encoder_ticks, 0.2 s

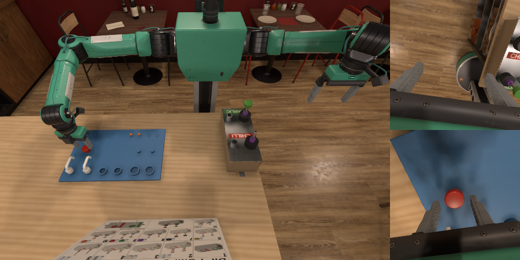R joints 110 79 -119 91 -87 80 16, 528 -588 55, 0 0 -100, 8 100 0, 53. L joints 118 67 -91 104 -72 111 -139, 501 399 317, 0 0 -100, 0 -100 0, 110. Torso joints 603. Base. Camera 987 -64 758, -62 -1 -79, -1 100 -1
3298,2944,693,3087,1064,2960,2232,53,3393,2806,1015,3233,1226,3314,465,110,603,0,0,2048

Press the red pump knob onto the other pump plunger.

3274,2941,688,3084,1061,2933,2232,53,3394,2806,1015,3233,1226,3314,465,110,603,0,0,2048
